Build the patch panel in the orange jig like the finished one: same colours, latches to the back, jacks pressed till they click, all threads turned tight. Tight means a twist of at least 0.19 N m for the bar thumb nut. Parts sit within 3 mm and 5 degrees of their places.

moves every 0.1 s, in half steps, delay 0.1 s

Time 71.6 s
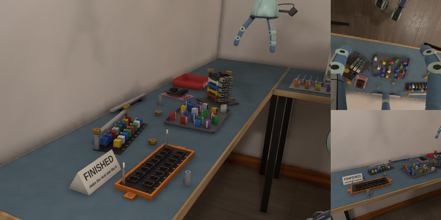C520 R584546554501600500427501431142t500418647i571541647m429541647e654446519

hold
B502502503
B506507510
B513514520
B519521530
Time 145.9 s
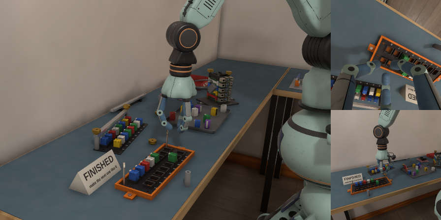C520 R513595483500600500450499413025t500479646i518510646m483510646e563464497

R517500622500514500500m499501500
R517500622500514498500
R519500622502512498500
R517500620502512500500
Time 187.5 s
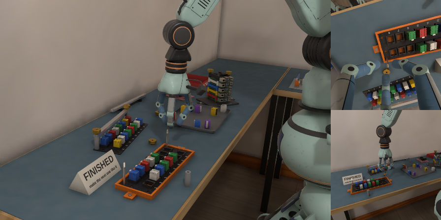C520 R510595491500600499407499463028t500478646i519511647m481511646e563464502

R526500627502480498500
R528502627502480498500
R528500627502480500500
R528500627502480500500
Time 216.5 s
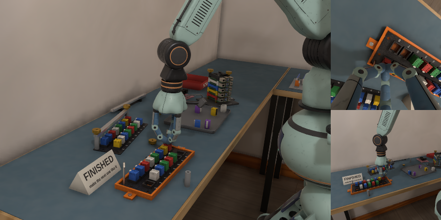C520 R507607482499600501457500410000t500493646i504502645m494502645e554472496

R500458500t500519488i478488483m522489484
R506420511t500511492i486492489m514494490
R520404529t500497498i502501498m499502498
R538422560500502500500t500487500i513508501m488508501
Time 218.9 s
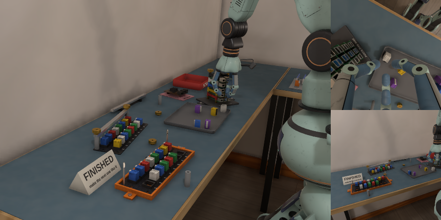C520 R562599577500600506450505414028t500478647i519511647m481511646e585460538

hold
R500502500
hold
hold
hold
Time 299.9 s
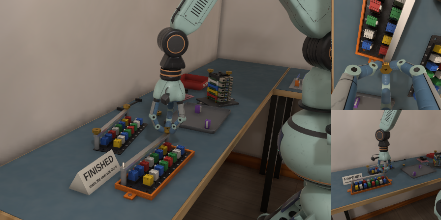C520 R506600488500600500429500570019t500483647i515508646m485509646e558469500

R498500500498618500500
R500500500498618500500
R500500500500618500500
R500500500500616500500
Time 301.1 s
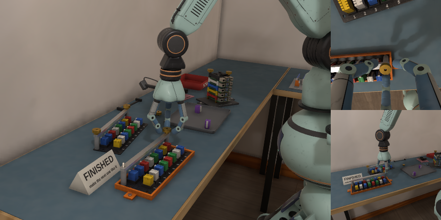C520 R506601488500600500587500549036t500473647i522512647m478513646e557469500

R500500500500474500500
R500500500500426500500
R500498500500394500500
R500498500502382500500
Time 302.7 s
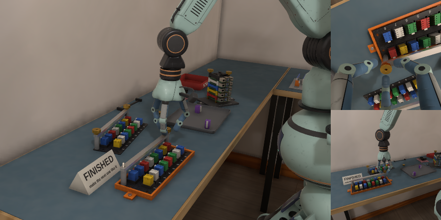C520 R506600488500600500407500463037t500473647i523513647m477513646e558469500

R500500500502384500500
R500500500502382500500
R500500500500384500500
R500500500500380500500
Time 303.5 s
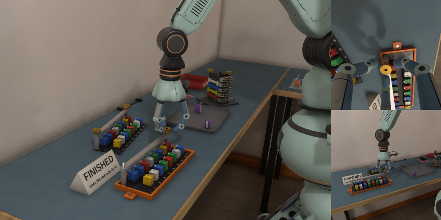C520 R506600488500600500554500416037t500473647i523513647m477513646e557469500

R500500500500382502500t500506500i495498500m504498500
R500500500500382502500
R500500500502408500500t500506500
R500500500502458500500t500506500i496497500m504498500
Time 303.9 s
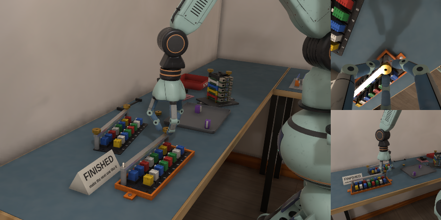C520 R506600488500600500599500486029t500478647i519511647m480512646e558469500

R500500500500488500500t500505500i496497500m504498500
Rt500506500i496497500m504498500
R500500500t500500499i495497500m504498500
R500500500500526500500t500503499i497499499m502499499
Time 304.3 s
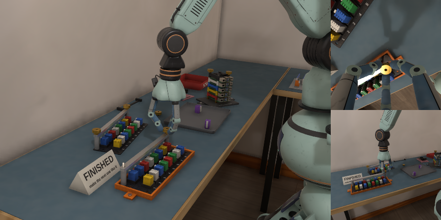C520 R506600488500600500600500497021t500482648i516509647m483510647e557469500

R500502500500574500500t500507497i493496496m506496497
R500502500500606500500t500511495i489494493m510493494
R500502500498616500500t500511495i487493493m512492494
R500500500498618500500
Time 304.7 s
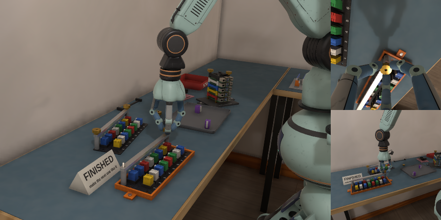C520 R506600488500600500583500444019t500483647i515508646m484510646e557469500

R500500500500618500500m510492494
R500500500500616500500m510491494
R500500500498618500500
R498500500498618500500
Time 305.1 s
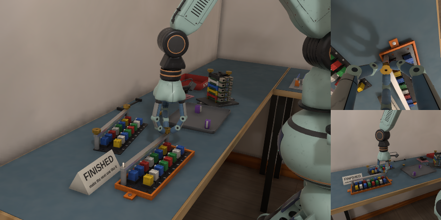C520 R506600488500600500509500400019t500484647i515509646m485510646e557469500

R498500500498618500500
R500500500498616500500
R500500500498618500500
R498500500500618498500
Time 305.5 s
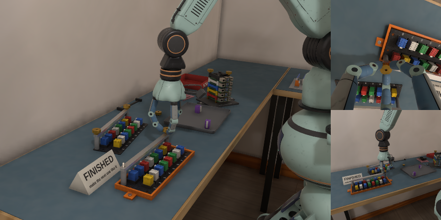C520 R506601488500600500429500430019t500483647i515508646m485510646e557469500

R498500500500620498500
R500500500498618500500
R500500500498618502500
R500500500500618500500
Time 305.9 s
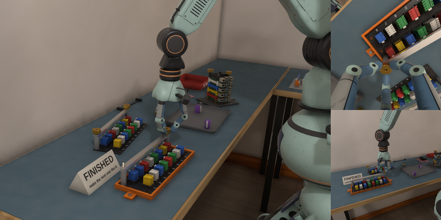C520 R506601488500600500401500512019t500483647i515508646m485510646e557469500

R500500500500616500500
R500500500498618500500
R500500502498618500500
R500500502500616500500
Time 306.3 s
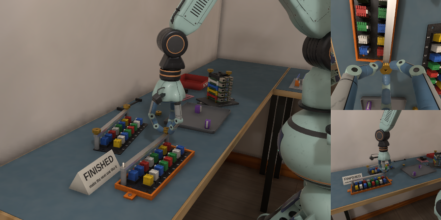C520 R506601488500600500446500584019t500483647i515508646m485510646e557469500

R500500500500616500500m509490494
R500500500500616500500
R500500500500618500500
R500500500500618500500t500505498i494496497m505496497
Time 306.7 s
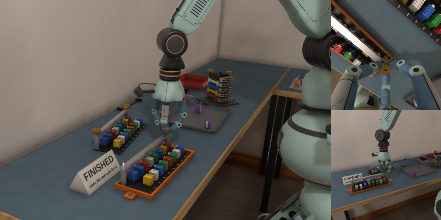C520 R506601488500600500530500595019t500483647i515509646m484509646e557469500

R500500500498618500500t500501500i501500500m501501500
R500500500498590500500t500498500i502501500m499502500
R500500500500546500500t500496500i503502500m497502500
Rt500491500i507504500m492503500
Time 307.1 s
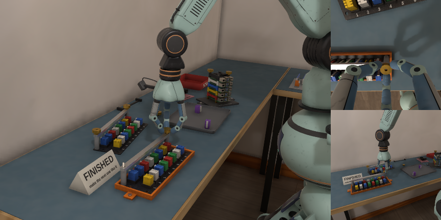C520 R506601488500600500586500551023t500482647i517509647m483511646e557469500

Rt500491499i506504500m492503500
Rt500495499m496501500
Rt500499500
R500500500500472500500
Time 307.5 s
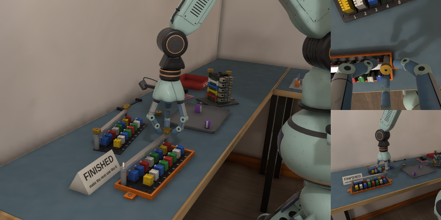C520 R506601488500600500587500549037t500473646i523513647m476514646e557469500

R500500500500426500500
R500500500502396500500
R500500500502384500500
R500500498500384500500
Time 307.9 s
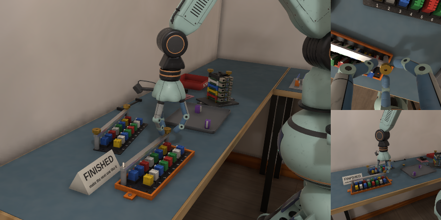C520 R506601488500600500546500589037t500474647i523513647m477513646e557469500

R500500498500382500500
R500498500500382500500
R500498500500384500500
R500500500500382500500
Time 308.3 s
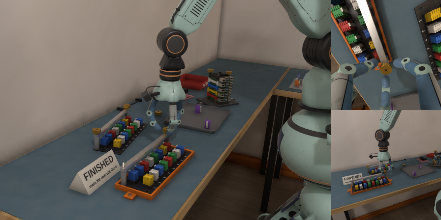C520 R506600488500600500461500592037t500474647i523513647m477513646e557469500

R500500500500380500500
R500500500500380500500
R500500500502384500500
R500500500502384502500
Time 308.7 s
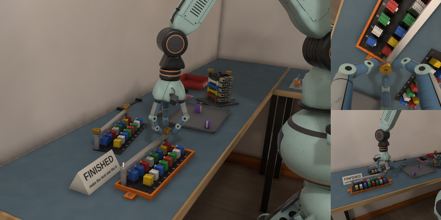C520 R506600488500600500404500527037t500474647i523513647m477513646e557469500

R500500500500384500500
R500500502500384500500
R500500500500384500500
R500500500502382500500
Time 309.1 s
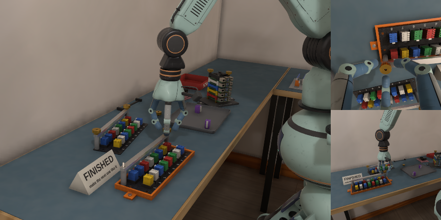C520 R506600488500600500418500443037t500474647i523513647m477513646e557469500

R500500500502384500500
R500500500502382500500
R500500500500384500500
R500500500500380500500
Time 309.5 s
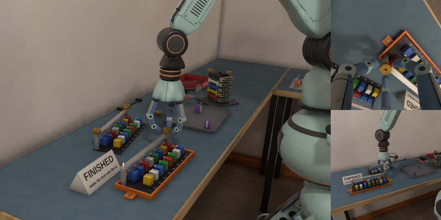C520 R506600488500600500491500400037t500474647i523513647m477513646e557469500

R500500500502384500500
R500500500502382500500
R500500500500382500500
R500500500500382500500t500506500i496497500m504498501
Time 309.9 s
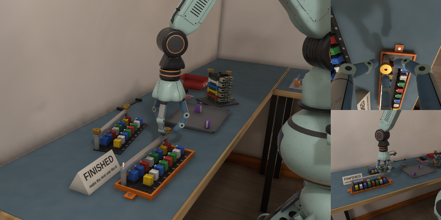C520 R506600488500600500571500429037t500474647i523513647m477513646e557469500

R500500500500380502500
R500500500500408502500t500506500i496497500m504498500
R500500500500458500500t500506500i495498500m505497500
Rt500506500i495498500m505497500
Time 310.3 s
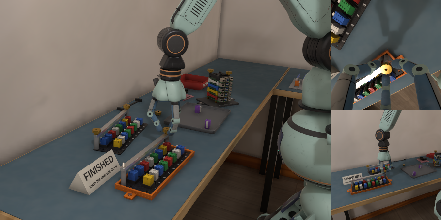C520 R506600488500600500600500495027t500480647i519511647m481511647e557469500

Rt500506500i495498500m505497500
R500500500500500500500t500500499i500499500m505497500
Rt500504498i496497498m504498498
Rt500508496i491494495m508495495
R500502500500526500500t500511496i488493494m511494494
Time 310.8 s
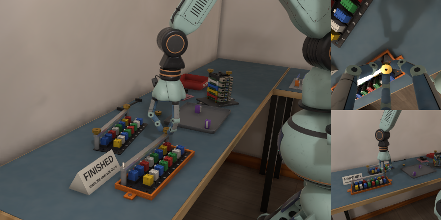C520 R506600488500600500600500497021t500483647i517510647m484509647e557469500

R500502500500570500500
R500502500500598500500m510493495
R502502500500608500500t500510495i488493494m510492494
R502500500500610500500t500511495i486492493m511491493
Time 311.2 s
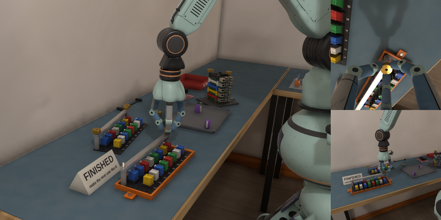C520 R506601488500600500584500446019t500484647i516509647m486510647e557469500

R500500500498612500500t500512494i485492492m513490492
R500500500498612500500t500513494i484491492m513489492
R500500500498612500500
R500500500500612498500
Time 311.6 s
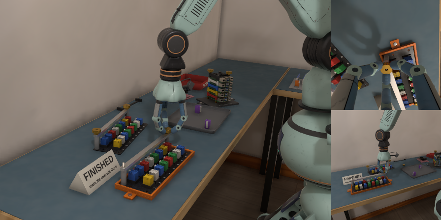C520 R506601488500600500517500401018t500484647i516509646m486509646e557469500

R500500500500610498500
R498500498498610500500
R498500500498610502500
R500500500500610500500
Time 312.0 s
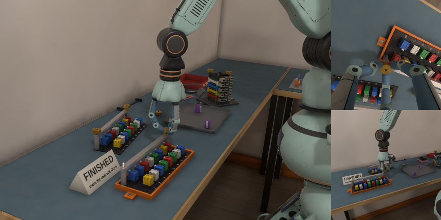C520 R506601488500600500439500421018t500484647i515509646m485509646e557469500

R500500500500612500500
R500502500498612500500
R500500500498610500500
R498500500500612500500
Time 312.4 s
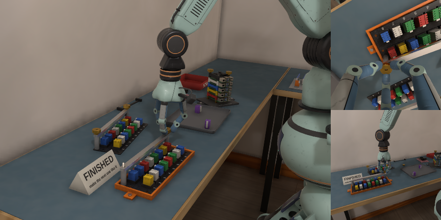C520 R506601488500600500400500492018t500484647i515509647m485509646e557469500

R498500500500610500500
R500500500498612500500t500510496i490494495m508492495
R500500500498612500500
R500500500500610500500
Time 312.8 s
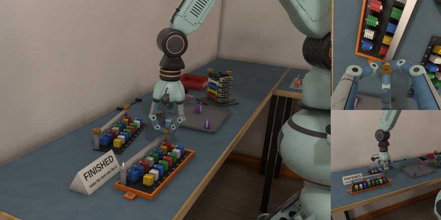C520 R506601488500600500427501568019t500484647i516508647m485509646e557469500

R498502500500610500500t500510495m508491495
R498502500500612500500i488496494
R498500500500612500500t500510495i484496493m509492495
R500500500500588500500t500511495i482495492m510492495
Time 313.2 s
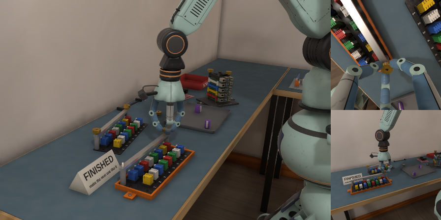C520 R506601488500600500500500600018t500485646i519507647m486507646e557469500

R500500502500544500500t500512494i479495490m511492493
Rt500511495i481496491m510493494
Rt501512495i480495491m511493494
Rt501512494i480496491
R500500500500510500500t501513493i477494488m513492492
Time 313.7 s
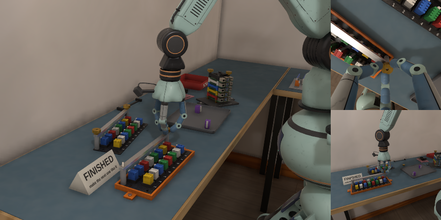C520 R506601488500600500530500596017t500485646i518507647m486507646e557469500

R500500500500530500500t501514493m514492492
R500500502500546500500t501513493i477495489
R500500502500550500500t501513493m513490492
R500500502500552500500t501513493i475497488m512488492
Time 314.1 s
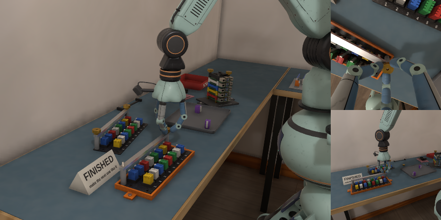C520 R506601488500600500547500588017t500485646i519506647m488509646e557469500

R500500502500550500500
R502500502500552500500t501512494i477501489m514484490
R502500502500550500500t501512494i476503490m513482490
R502500502500538500500
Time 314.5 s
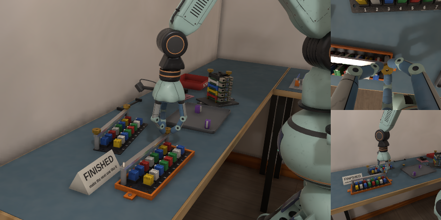C520 R505601488500600500577500564017t500486646i517503645m487513646e557469500

R502500502500520500500t501512494i476505490m512480490
hold
Rt501512494m512479489
hold
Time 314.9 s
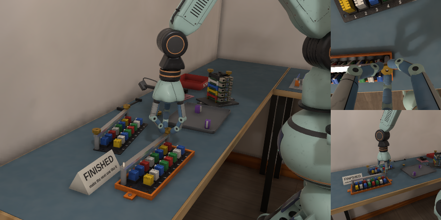C520 R505601488500600500587500550017t500486646i516503645m486513646e557469500

Rt501506498i488501496m508491496
Rt500501500i500499500m501500500
Rt500498500i502501500m498501500
Rt500496499i503503500m496501500
Rt500490500i507508500m491503500
R500500500t500488500i507510501m491501500
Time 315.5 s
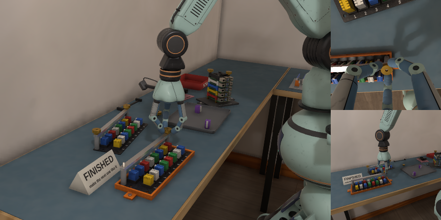C520 R506601488500600500587500550022t500483646i519503646m484514647e557469500

Rt500492501i504508501m494500500
Rt500497500m498498500
Ri499502500
hold
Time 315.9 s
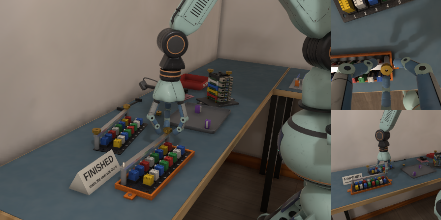C520 R506601488500600500587500550038t500473646i524513646m477514647e557469500

R500498500
R500492500
R499482508500490500500
R499470522500472500500
R496470544500450500500
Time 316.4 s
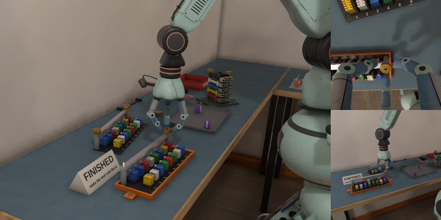C520 R505598489500600500584500555038t500473646i523513646m477514647e558468501

R493484566500430500500
R491498577502416500500
R493502580502412500500
R493500580502412500500
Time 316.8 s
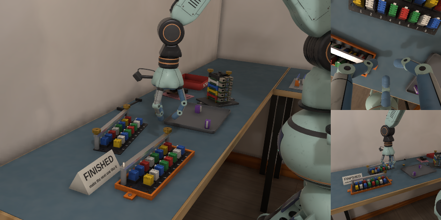C520 R504595504500600500543500590038t500473646i523513646m477514647e561466506

R493500580502412500500
R490500581502412500500
R490500581502410500500
R492500582502410500500
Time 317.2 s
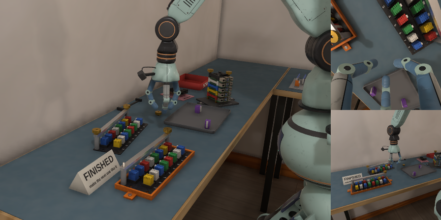C520 R502595521500600500479500598038t500473646i523513646m477514647e560467514

R493500580502412500500
R493500580502412500500
R491500579502410500500
R490504581502410500500
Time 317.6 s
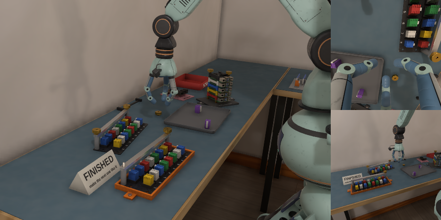C520 R500595539500600500423500564038t500473646i523513646m477514647e559470522

R491510579502412500500
R491520574502412498500
R492532568502412500500
R494544556502418500500
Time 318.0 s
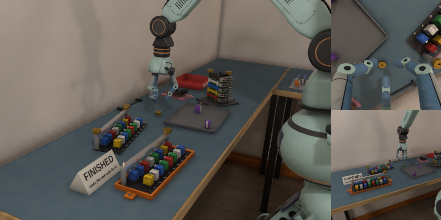C520 R498598556500600500400500502038t500473646i523513646m477514647e557475530

R497548534502434500500
R500536516502456500500
R499516506502480500500
R500504500
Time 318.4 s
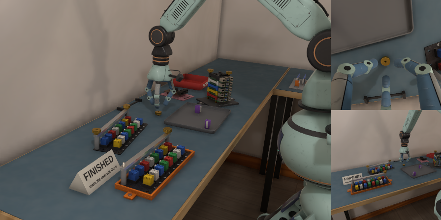C520 R498607562500600500408500461038t500473646i523513646m477514647e553482535

hold
hold
R500512500
R502524500
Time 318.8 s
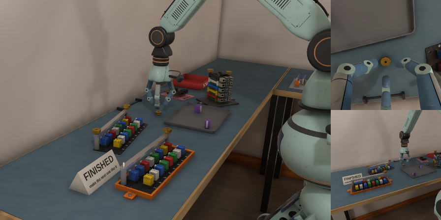C520 R498607562500600500408500460038t500473646i523513646m477514647e553482535

R502530500
R502528500
R500524500
R500516500t500504500i496498500m504497500
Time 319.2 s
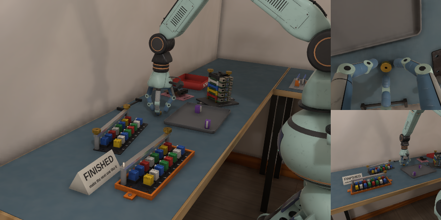C520 R498613562500600500408500460038t500473646i523513646m477514647e551485537

hold
R500502500t500504500i496498500m505497500
Rt500504500i496498500m505497500
Rt500504500i496498500m505497500
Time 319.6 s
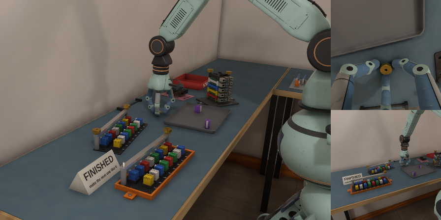C520 R498615562500600500408500460029t500477646i520511646m481511647e550487537

Rt500504500i496498500m505497500
Rt500504500i496498500m505497499
Rt500504500i500499500m501500499
Rt500502499i496498498m505498498
